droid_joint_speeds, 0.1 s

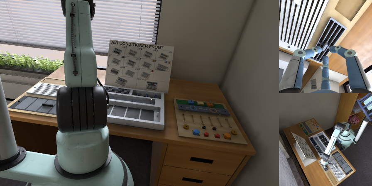R joints -26 37 83 -6 50 29, 497 252 63, 1 0 -100, 100 0 1, 26, tips 0 -21 147, 18 11 146, -18 10 146. Torso joints 193. Base. Camera -364 -177 562, 84 7 -54, 13 -99 7

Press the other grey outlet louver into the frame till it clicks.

[0.00, 0.00, 0.00, 0.00, 0.00, 0.00, 0.82, 0.000, 0.000, 0.000, 0.000, 0.000, 0.000, 0.000, 0.000, 0.000, 0.000, 0.000, 0.000, 0.00]
